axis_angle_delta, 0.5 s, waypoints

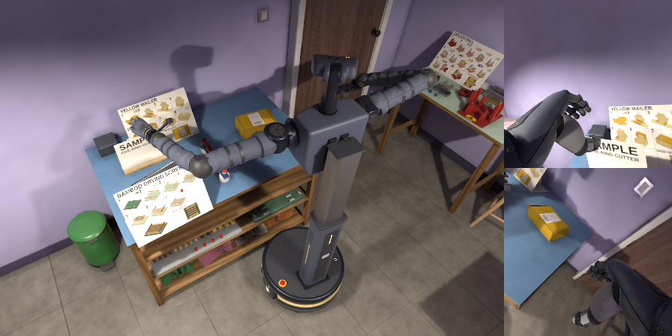R 420 -380 1124, 0 0 -100, 97 26 0, 80, tips 15 -1 125, 21 94 125, 4 95 125, -13 95 122, -28 95 107. L 547 697 1229, 72 -7 -69, -60 -56 -57, 50, tips 15 -14 124, 21 -79 125, 4 -79 125, -13 -79 122, -27 -82 109. Base. Camera -895 774 2397, 61 -28 -74, -42 -91 0

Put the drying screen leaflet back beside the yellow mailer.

right position: 0.0 0.0 0.0; gripper: 8.1; thumb: 0.0 0.1 0.0; index: 0.0 0.0 0.0; middle: 0.0 0.0 0.0; ring: 0.0 0.0 0.0; little: 0.0 0.0 0.0
left position: -2.8 2.2 0.4; rotation: 0.69 0.70 -0.17 43.1; gripper: 4.9; thumb: 0.0 0.0 0.0; ring: 0.0 0.0 0.0; little: 0.0 0.0 0.0
base: 0.0 0.0 0.0
